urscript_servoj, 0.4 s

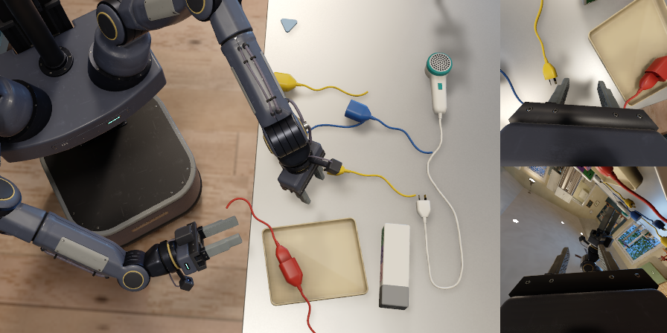R joints -1 75 25 58 75 53 7, 645 170 145, 17 97 16, -74 23 -64, 55. L joints 16 40 12 68 -41 58 37, 624 377 73, 25 17 -95, 50 -87 -3, 54. Torso joints 469. Camera 997 73 1401, -34 15 -93, 49 87 -4
servoj([-0.0257, 1.3047, 0.4431, 1.0180, 1.3107, 0.9281, 0.1287]) # right
rq_move(127) # right
servoj([0.2803, 0.6947, 0.2042, 1.1941, -0.7206, 1.0135, 0.6449]) # left
rq_move(129) # left
set_torso([0.469])

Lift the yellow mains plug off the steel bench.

servoj([-0.0253, 1.3063, 0.4430, 1.0174, 1.3108, 0.9282, 0.1275]) # right
servoj([0.3316, 0.6092, 0.1273, 1.3329, -0.7834, 0.9035, 0.9067]) # left
rq_move(126) # left
set_torso([0.470])
